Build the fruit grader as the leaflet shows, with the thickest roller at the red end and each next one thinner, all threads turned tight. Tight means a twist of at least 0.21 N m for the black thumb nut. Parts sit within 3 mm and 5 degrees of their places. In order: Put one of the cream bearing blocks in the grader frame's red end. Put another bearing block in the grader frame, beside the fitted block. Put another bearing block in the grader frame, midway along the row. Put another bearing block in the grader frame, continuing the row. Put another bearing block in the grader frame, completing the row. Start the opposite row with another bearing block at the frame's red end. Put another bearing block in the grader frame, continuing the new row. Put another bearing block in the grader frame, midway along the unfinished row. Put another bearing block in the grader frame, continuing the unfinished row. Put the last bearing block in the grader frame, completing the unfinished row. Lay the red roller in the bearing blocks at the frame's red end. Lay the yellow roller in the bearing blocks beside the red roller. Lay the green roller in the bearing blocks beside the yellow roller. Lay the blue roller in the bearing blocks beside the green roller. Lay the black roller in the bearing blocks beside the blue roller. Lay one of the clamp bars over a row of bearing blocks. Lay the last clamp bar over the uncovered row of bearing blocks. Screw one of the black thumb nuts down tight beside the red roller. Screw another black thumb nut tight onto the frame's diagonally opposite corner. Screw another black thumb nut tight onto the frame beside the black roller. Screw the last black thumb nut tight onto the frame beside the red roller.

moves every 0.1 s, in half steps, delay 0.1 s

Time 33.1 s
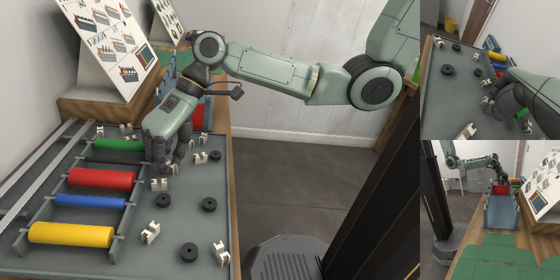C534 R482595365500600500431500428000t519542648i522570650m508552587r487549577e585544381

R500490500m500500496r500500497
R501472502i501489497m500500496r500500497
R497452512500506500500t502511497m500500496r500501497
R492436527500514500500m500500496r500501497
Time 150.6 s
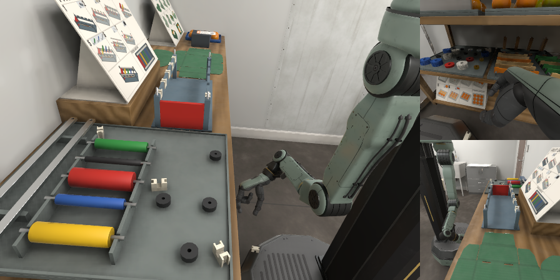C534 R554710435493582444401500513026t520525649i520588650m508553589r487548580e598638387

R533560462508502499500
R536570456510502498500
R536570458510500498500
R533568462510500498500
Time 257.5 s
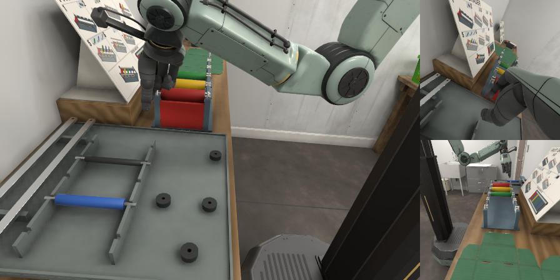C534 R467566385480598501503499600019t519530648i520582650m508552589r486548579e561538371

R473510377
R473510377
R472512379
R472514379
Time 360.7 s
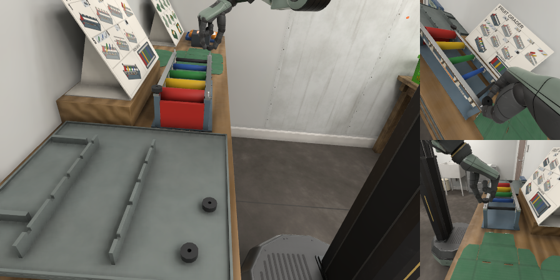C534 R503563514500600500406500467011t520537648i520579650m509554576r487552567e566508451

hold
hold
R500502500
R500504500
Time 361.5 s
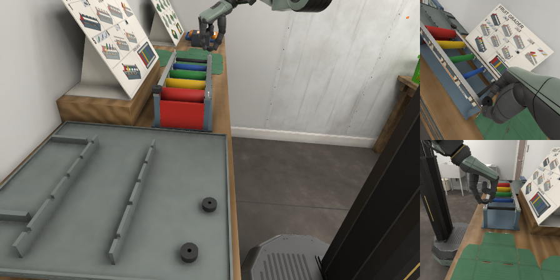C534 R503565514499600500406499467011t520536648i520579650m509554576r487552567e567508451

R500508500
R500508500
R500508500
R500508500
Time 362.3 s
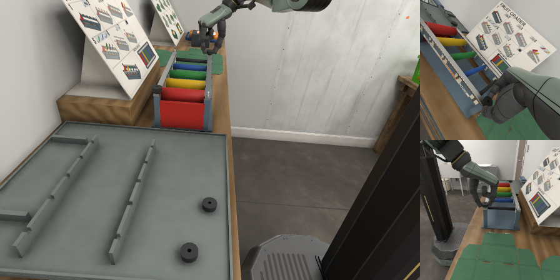C534 R503568514499600500406499467011t520536648i520578650m509554576r487552567e566508451

hold
Rt500511497
hold
Rt500507498i501493498
R501500497499500498500t500502500i500498500
R503496503t500499500i500501500
R510496522501500497500
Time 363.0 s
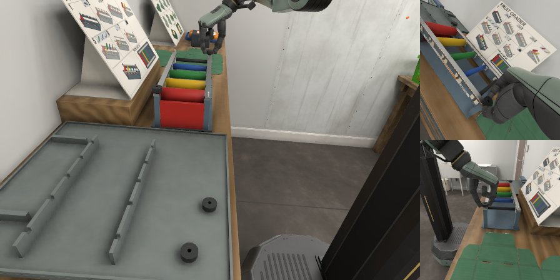C534 R503568514499600500406499467012t520536648i520579650m509554576r487552567e566508451

R516498537t500499500
R527498538t500498500i500498499
R540498526t500496500i500499499
R544500505t500496500i500499499
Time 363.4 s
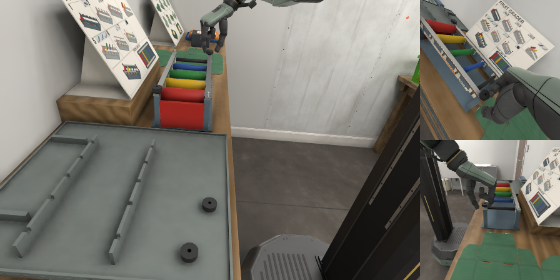C534 R506568520500600500406500467015t520535648i520584650m509554576r487552567e567502456

R542498486
R530500468
R514502457
R494502457
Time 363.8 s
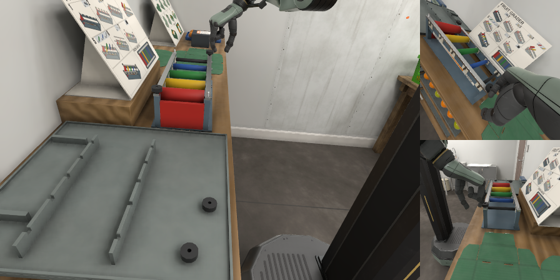C534 R515567518500600500406500467018t520531648i520583649m509554576r487552567e572509452

R476502465
R463502481t501499500m500500501r500499501
R459500496t500499500i499505501
R461500515t500499500i499507501
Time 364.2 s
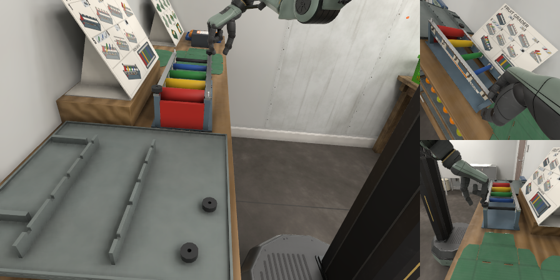C534 R511568511500600500406500467017t520531648i521579648m509554576r487551568e571515447

R465498530i498507502
R482498545i498505501
R503500547i499501500
R524498535t500499500i500498499m500499505r500499504
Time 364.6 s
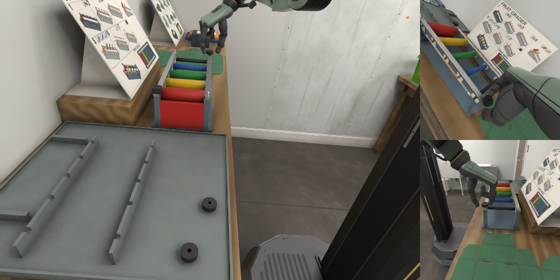C534 R504568516501600500406500466022t520530648i519587650m508554577r487551568e566506453

R535496520t500498500m500499506r500499505
R539498500i500497500m500499506r500499506
R537500486i500497500m500499504r500499504
R528502468i501496500
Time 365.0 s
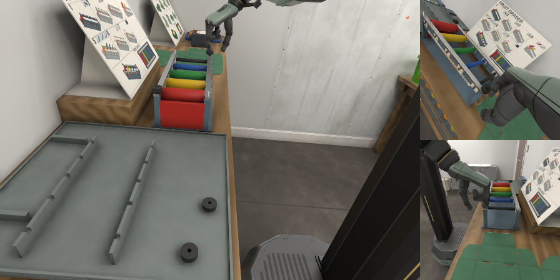C534 R511567521500600500406500467022t520529648i519587650m509553582r487550573e569504456

R514504457i500498500
R495504454
R477502462i500502500
R463502479
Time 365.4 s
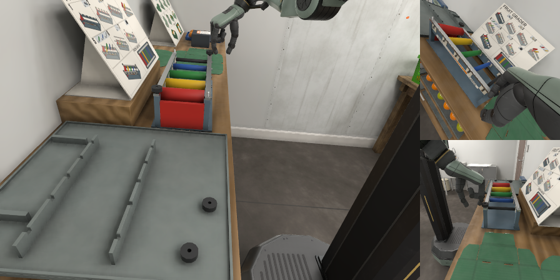C534 R515568513500600501406500467019t520528648i520581650m509552585r487549576e573514448

R457500497
R461500515i499504501
R470498531i498505501
R486498543
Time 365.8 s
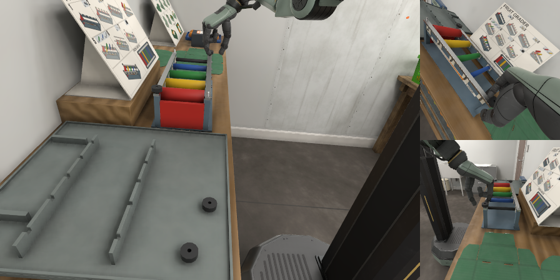C534 R507568511500600500406500466021t520528648i521583650m509552585r487549576e568512448

R504500544
R524500535
R536498522i500498500
R540498502
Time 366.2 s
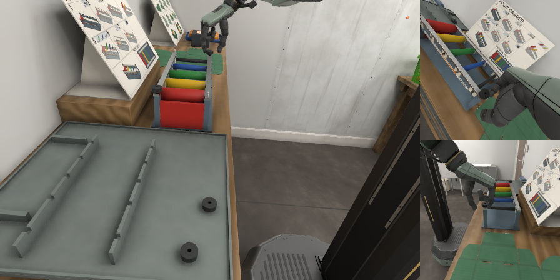C534 R507568520500600500406500466022t520528648i519587650m509552585r487549576e567502456

R539498485i500496499
R528502468
R514502457i500498499
R495502454i499500500
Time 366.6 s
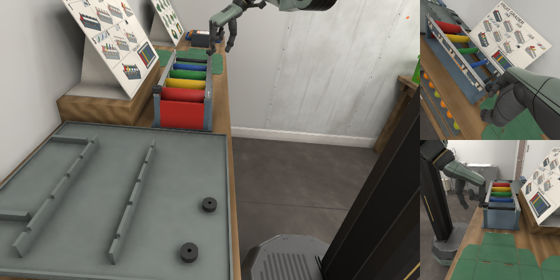C534 R515567519500600501406500467020t520528648i520583649m509552585r487549576e572509452

R476502460i499502501
R464502477
R456502495i499506501
R459500516i499506501
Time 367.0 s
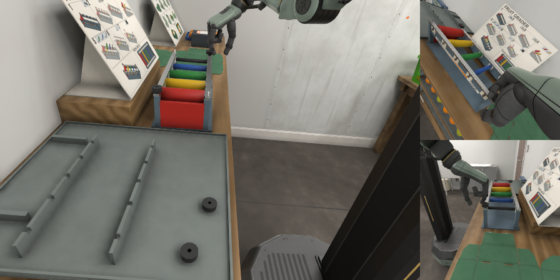C534 R511568510500600500406500467019t520528648i520580649m509552585r487549576e571515446

R468498531i498506501
R486500543
R506500543
R523498534i500498499m499500502r500500501
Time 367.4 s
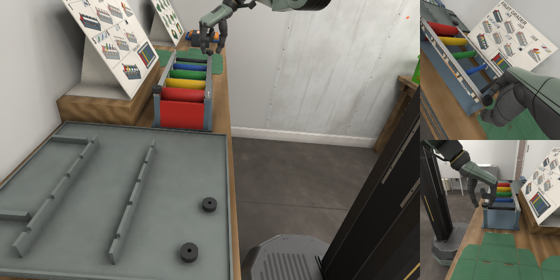C534 R505568516501600500406500466022t520528648i519587651m509552585r487549576e566506453

R535496520
R540498502m500500501
R539500485i500496499
R528502468
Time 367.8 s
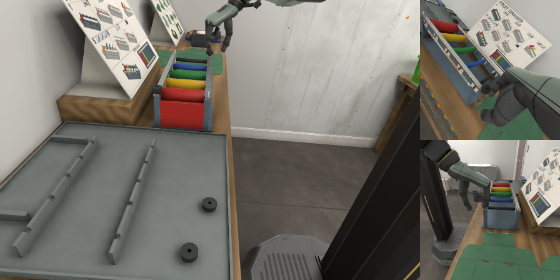C534 R511568521500600500406500467022t520528648i519587650m508552586r487549576e569504456

R514502457i500498500
R494504455
R477502462i500501501
R464502478i499503501
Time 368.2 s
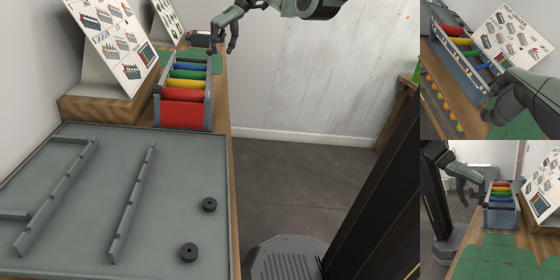C534 R515568514500600501406500467019t520528648i520581649m508552586r487549576e573514448

R456502495i499504501
R461500515
R467498525i499506500
R483498521i499503500
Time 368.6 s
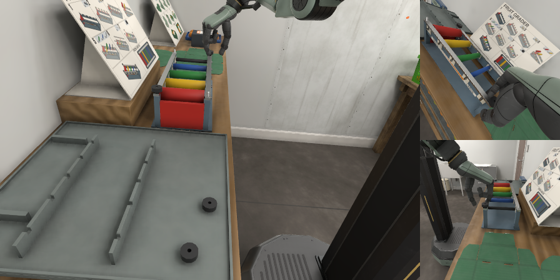C534 R507568511500600500406500466021t520528648i520584650m508552586r487549576e568512448

hold
Ri500499500m500500501r500500502
R501498497t499499501i500498500m500500502
Rm500500503r500500502
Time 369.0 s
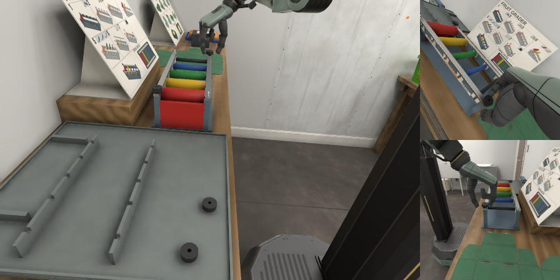C534 R505568514500600500406500467022t520528648i520587650m508552586r487549577e567509451

hold
R501502513
R505500531
R515498535
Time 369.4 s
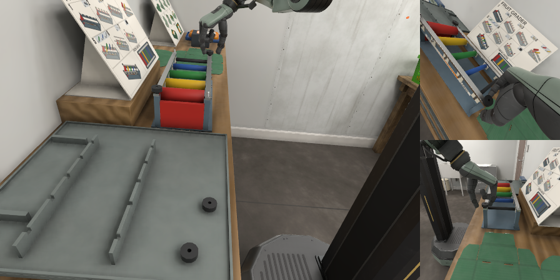C534 R505568515500600500406500467023t519527649i520586650m508552589r487549579e567508451

R529498531i500497499
R538500512i500497499
R543500494i501495499
R535500476
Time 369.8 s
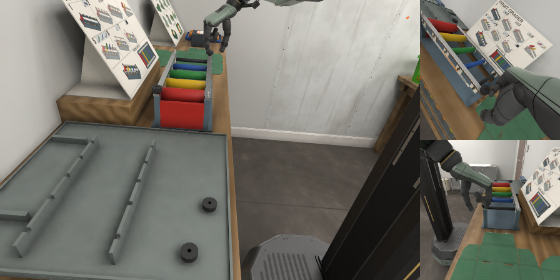C534 R510568521500600500406500467023t519527649i519586650m508552589r487549579e569503456

R523500462i500498500
R502502455
R484502459
R470502471i499503501
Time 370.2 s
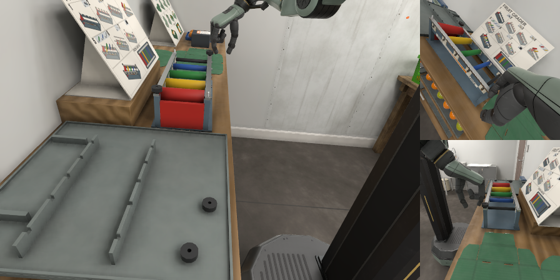C534 R515568515500600501406500467021t519527649i520581649m508552589r487549579e573513449

R460502487i499504501
R459500505i499507501
R461500521i499507501
R475500537i498507501
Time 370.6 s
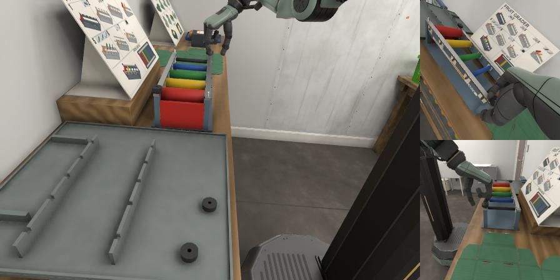C534 R508568510500600500406500466021t519527649i521581650m508552589r487549579e569513447

R493500544
R515498539i500499499
R530496529i500497499
R537498510r500500501
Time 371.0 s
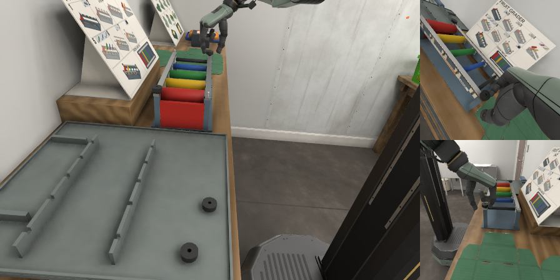C534 R506568519500600500406500467024t519527649i519588651m508552589r487549579e567503455

R541500493i500496500
R534502477i500495500
R524502459
R505502452i500499500
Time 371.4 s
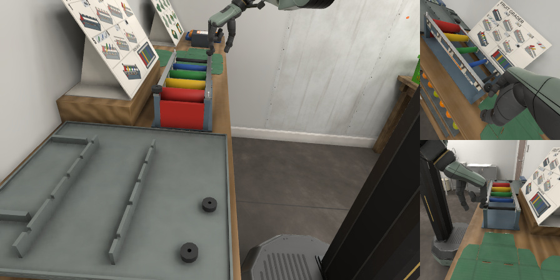C534 R514568520500600501406500467022t519527649i520583650m508552589r487549580e571508453

R485502456i500502500
R468502470i500502500
R460502487
R461500506i499504500
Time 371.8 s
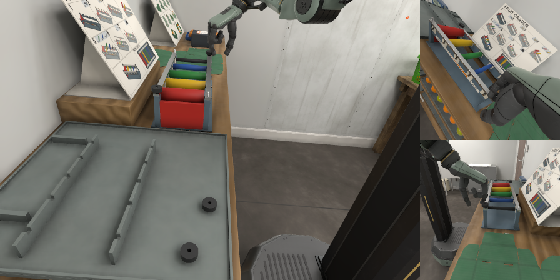C534 R512568511500600500406500467021t519527649i520581650m508552589r487549580e571515446

R464500522
R477498536i498505500
R495500544
R515500539i499500500
